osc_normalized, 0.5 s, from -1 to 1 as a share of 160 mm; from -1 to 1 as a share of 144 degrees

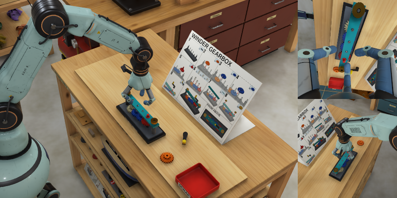R 448 -173 136, 0 0 -100, 92 -40 0, 47, tips 0 -38 140, 24 14 133, -25 14 133. Base. Camera -289 -1022 1222, 49 53 -69, 75 -66 2

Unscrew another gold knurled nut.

[0.033, 0.224, 0.003, -0.001, 0.005, -0.398, 0.45, 0.000, 0.009, 0.001, -0.010, -0.011, 0.001, 0.019, -0.014, -0.001, 0.000, 0.000, 0.000]
